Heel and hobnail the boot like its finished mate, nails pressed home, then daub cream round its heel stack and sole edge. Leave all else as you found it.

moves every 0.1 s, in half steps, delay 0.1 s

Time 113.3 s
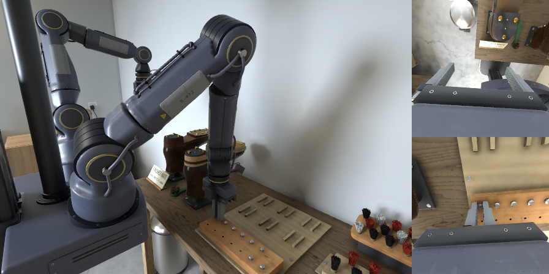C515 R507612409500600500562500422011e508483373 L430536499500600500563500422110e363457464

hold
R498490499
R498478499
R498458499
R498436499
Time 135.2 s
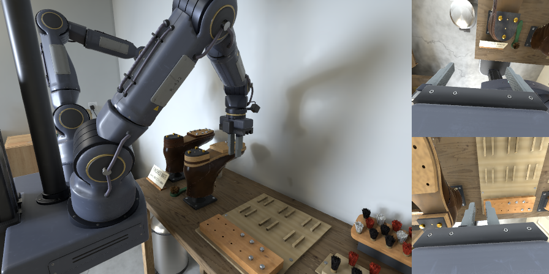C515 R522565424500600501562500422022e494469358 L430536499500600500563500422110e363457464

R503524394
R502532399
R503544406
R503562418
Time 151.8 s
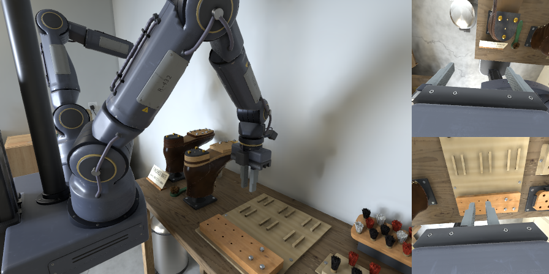C515 R529581398500600500562500422022e495471349 L430536499500600500563500422110e363457464

R517550417
R514566429
R511580443
R505578464
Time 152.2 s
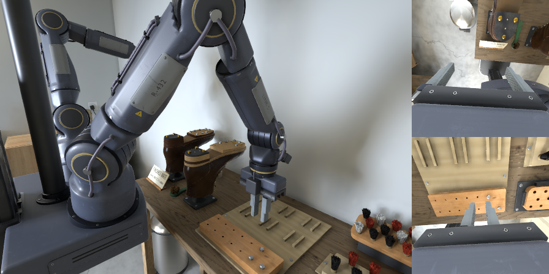C515 R534596378499600500562500422022e501478343 L430535499500600500563500422110e363457464

R501570482
R500554493
R498534499
R497514501
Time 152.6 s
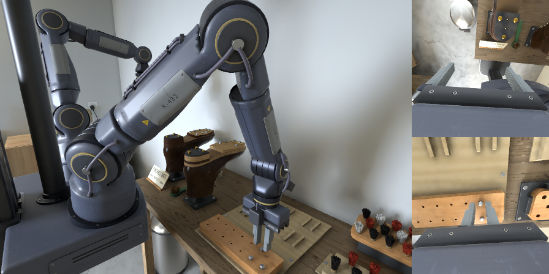C515 R534609375499600500562500422022e507484344 L430536499500600500563500422110e363457464

R498502499
hold
hold
R498498499500500500479
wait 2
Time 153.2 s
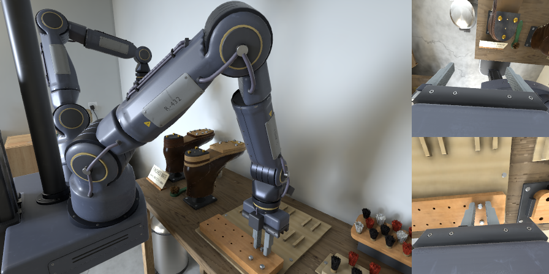C515 R534611375500600500562500422022e508485345 L430535499500600500563500422110e363457464

hold
hold
hold
R497496501
R497486501
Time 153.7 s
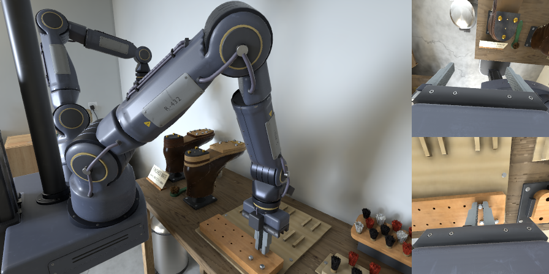C515 R534611375500600500562500422011e508485345 L430535499500600500563500422110e363457464

R499470502
R498448503
R496430511
R494420529
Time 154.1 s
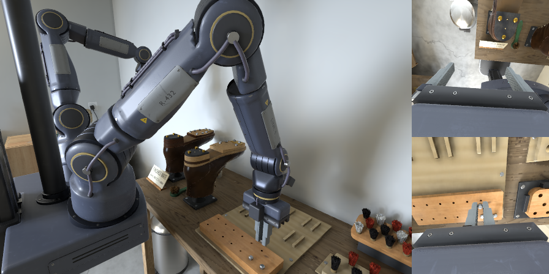C515 R534603375500600500562500422011e504481344 L430535499500600500563500422110e363457464

R492416549e463464503
R489428568e476476513
R488440582e490484524
R487450592e499492532
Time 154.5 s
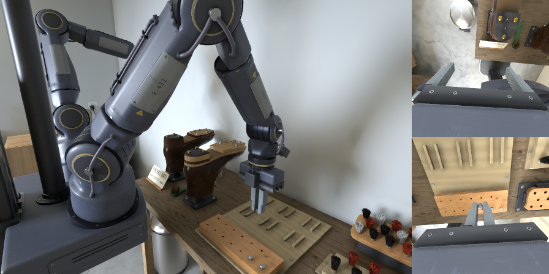C515 R532585390500600500562500422011e496473346 L430536499500600500563500422110e363457464

R486458594e506498536
R486460594e510502538
R486458594e512502542
R486460594
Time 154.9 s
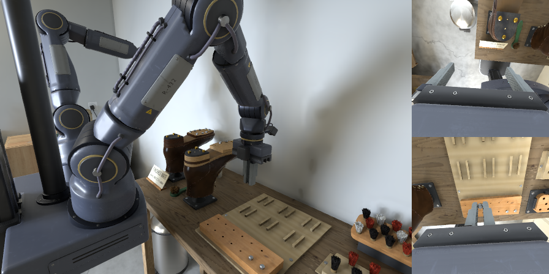C515 R530577408500600500562500422011e497472353 L430535499500600500563500422110e363457464

R487460592
R487460592
R487458592
R487458592
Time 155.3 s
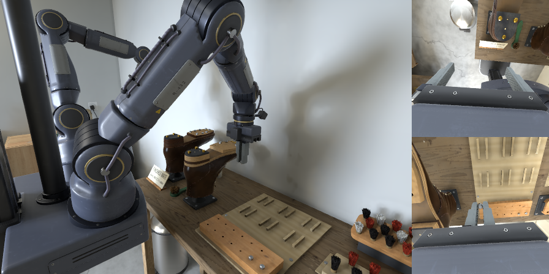C515 R527567432500600499562500422011e500474367 L430536499500600500563500422110e363457464

R485460591
R486460594
R487462592
R489480577
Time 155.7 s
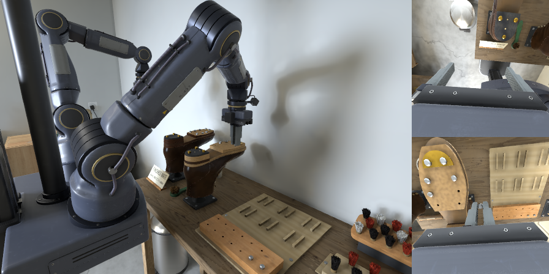C515 R524559450500600499562500422011e501477378 L430536499500600500563500422110e363457464

R491500562e507528551
R494518534e510524529
R498524511
R500516500
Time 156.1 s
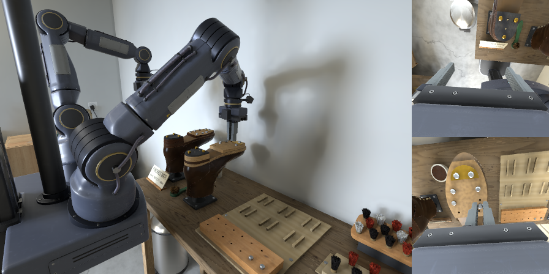C515 R523561462500600499562500422011e502482389 L430536500500600500563500422110e362457464

hold
hold
hold
R498508496
R498516496
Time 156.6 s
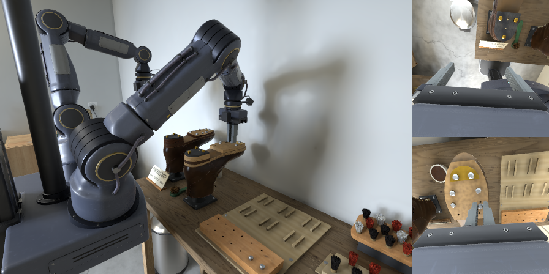C515 R523562462500600500562500422011e503483389 L430536499500600500563500422110e362457464

R499516497
R498512499
R498512499
R499512497
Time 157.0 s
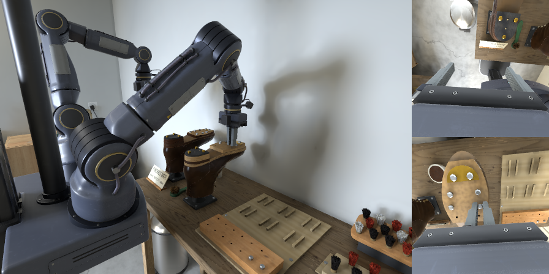C515 R523566462500600500562500422011e503484390 L430536499500600500563500422110e362457464

hold
R498502499
hold
hold
R499502497500500500511
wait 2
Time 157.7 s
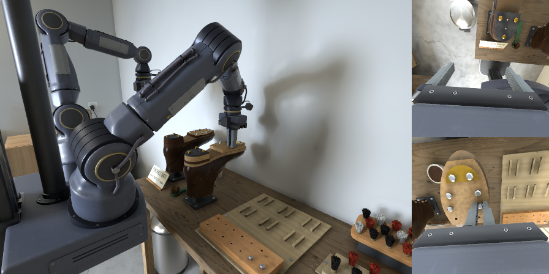C515 R523567462500600500562500422011e503484390 L430536499500600500563500422110e363457464

hold
hold
hold
R497490498
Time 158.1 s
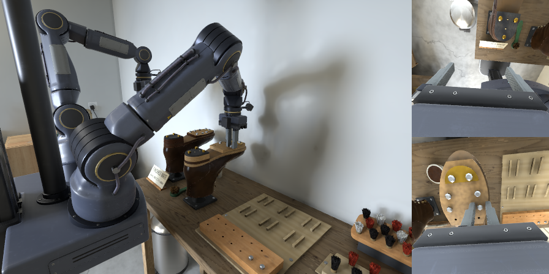C515 R523567462500600500562500422022e504484390 L430536500500600500563500422110e362457464

R498476499
R499462490
R500448472
R501464447
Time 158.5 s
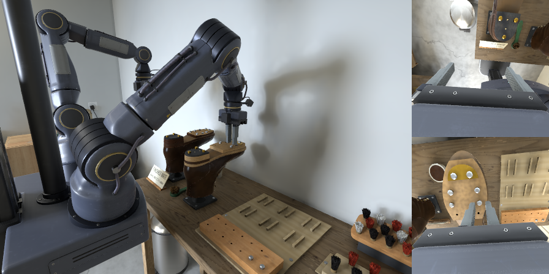C515 R523562460500600500562500422022e502482389 L430536500500600500563500422110e362457464

R501504421
R501538405
R502548403
R502550403e500490437
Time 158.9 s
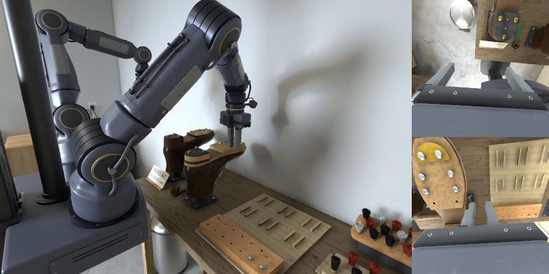C515 R523565441500600500562500422022e500475373 L430536499500600500563500422110e363457464

R503550406
R501552405
R501552405
R501550405
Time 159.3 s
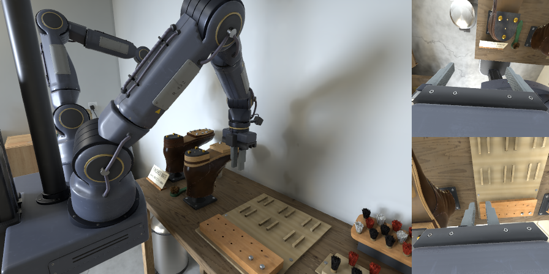C515 R524576422500600500562500422022e500474363 L430536499500600500563500422110e363457464

R502548408
R502550408
R502548408
R501550405
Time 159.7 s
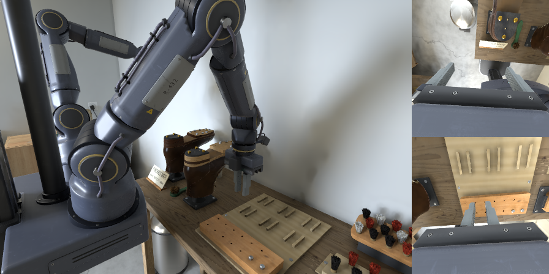C515 R525588399500600500562500422022e498473352 L430536499500600500563500422110e363457464

R501550405
R502550408
R503550406e509518461
R500550414e511522462
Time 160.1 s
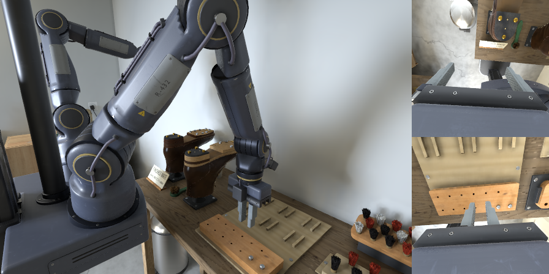C515 R525600379500600500562500422022e499476344 L430535499500600500563500422110e363457464

R501548428
R500542453
R499536478
R498524496
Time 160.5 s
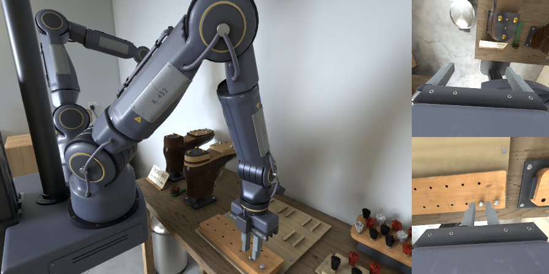C515 R525609368499600500562500422022e502480340 L430535499500600500563500422110e363457464

R498510499
hold
hold
hold
R499498502501500498479
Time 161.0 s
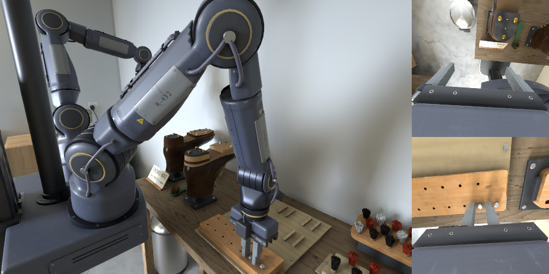C515 R525612368500600500562500422022e504482341 L430535499500600500563500422110e363457464

hold
R498498499500500500500
hold
hold
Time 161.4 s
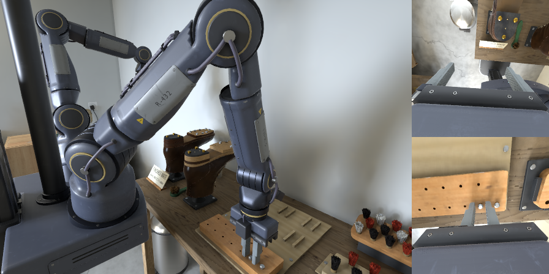C515 R525611368500600500562500422013e504482341 L430535499500600500563500422110e363457464

hold
R498492499
R498478499
R497458505
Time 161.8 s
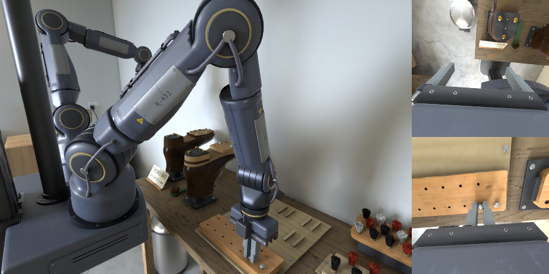C515 R525611368500600500562500422011e504482341 L430536499500600500563500422110e363457464

R495438516
R491426534
R486430559
R484438581
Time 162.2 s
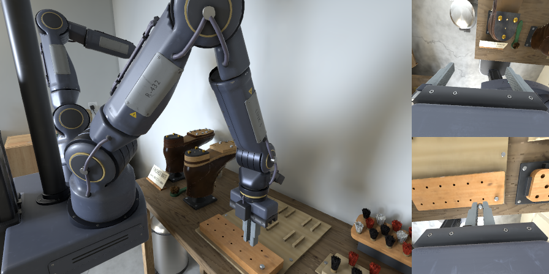C515 R525599371500600500562500422011e496474340 L430535499500600500563500422110e363457464

R481448589
R481450594
R481452594
R481454594e509500528
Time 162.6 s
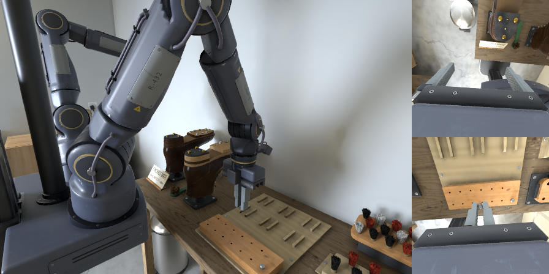C515 R521586391500600500562500422011e492469347 L430536499500600500563500422110e363457464

R481454594
R482454592
R481454594
R480452595
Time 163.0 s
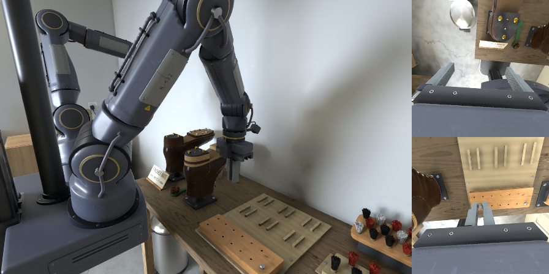C515 R517576411500600500562500422011e494469354 L430536499500600500563500422110e363457464

R480454591
R481454594
R482454592
R482454592
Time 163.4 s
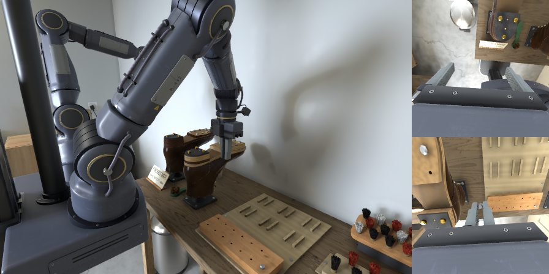C515 R513565436500600500562500422011e497471369 L430536499500600500563500422110e363457464

R480452591
R481454594e507520567
R480460595e505526573
R483486583
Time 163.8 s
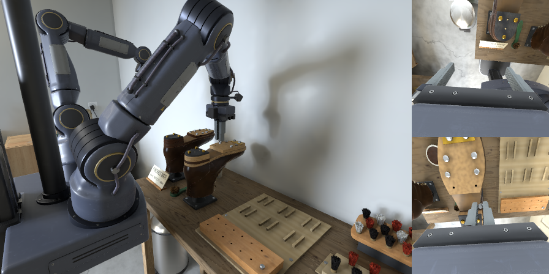C515 R509555456500600500562500422011e497475384 L430536499500600500563500422110e363457464

R488522563
R493542535
R496540514
R499526502
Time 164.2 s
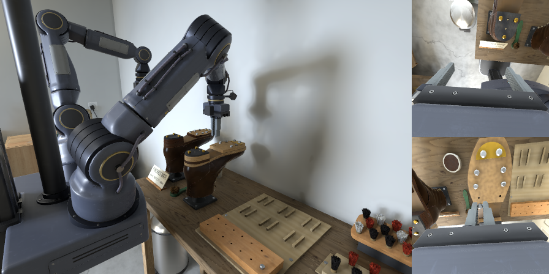C515 R507559469500600500562500422011e498481394 L430536500500600500563500422110e362457464

R499512497
hold
R499498497
hold
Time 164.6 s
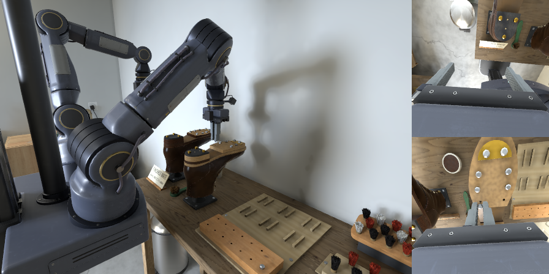C515 R507562469500600500562500422011e499481394 L430536500500600500563500422110e362457464

R499502497
R499512497
R499518497
R498516499
R498512499
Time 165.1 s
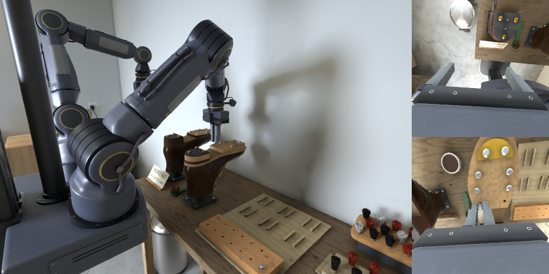C515 R507565469500600500562500422011e499482395 L430536500500600500563500422110e362457464

R499512497
R499510497
hold
hold
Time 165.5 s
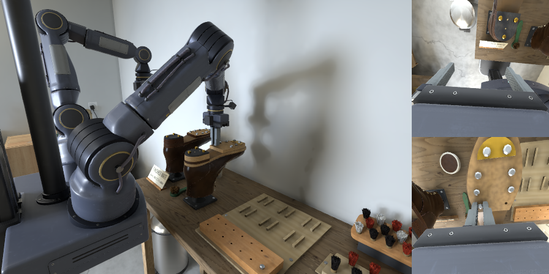C515 R507567469500600500562500422011e499482395 L430535499500600500563500422110e362457464

R498502499500500500511
hold
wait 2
R499502497
hold
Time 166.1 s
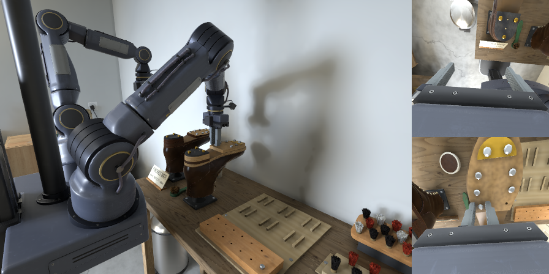C515 R507567469500600500562500422022e499483395 L430536500500600500563500422110e363457464

R499490497
R499478497
R499458495
R501436487
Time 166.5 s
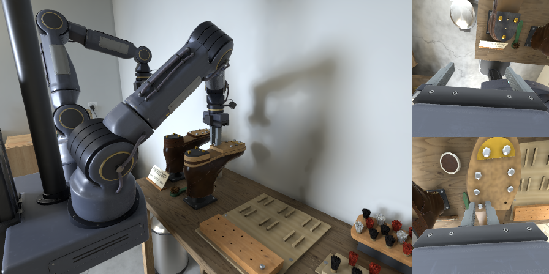C515 R507564469500600500562500422022e498481394 L430536500500600500563500422110e362457464

R505436464
R513460431e500470434
R521492407e505474421
R521522403
